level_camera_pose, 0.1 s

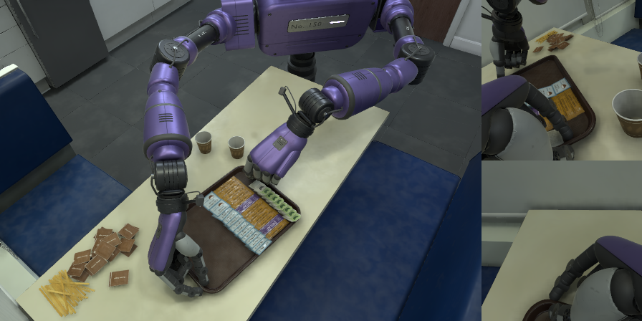R -168 1055 412, 53 80 -28, -70 23 -67, 0, tips 28 75 215, 40 105 219, 10 71 112, -17 66 103, -38 66 96. L 22 1051 809, -16 98 15, 73 2 68, 0, tips 26 -73 214, 38 -108 220, 10 -71 112, -17 -65 104, -37 -66 95. Camera 1078, -4 77 64, 100 5 0
R458764353553580472430523433000t500500500i500500500m500500500r500500500l500500500 L505763452484598515573502568000t500500500i500500500m500500500r500500500l500500500

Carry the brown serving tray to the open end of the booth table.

R458762353553580472430523433000t499515494i498487496l501500500 L505761452484597516573501568000t501496499i500501500l501500501
